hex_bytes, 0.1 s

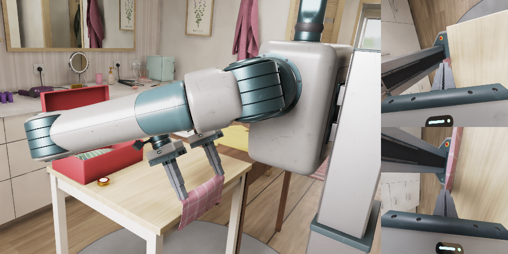R 139 477 995, 43 84 -32, -68 54 50, 2. L 7 478 817, 43 85 -31, -68 53 51, 2. Base. Camera 534, 2 30 95, 100 -7 0

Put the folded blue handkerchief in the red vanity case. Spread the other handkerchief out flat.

7FF86C7F98188067FEFFF80086D7F880E80A7FAFFF800800800
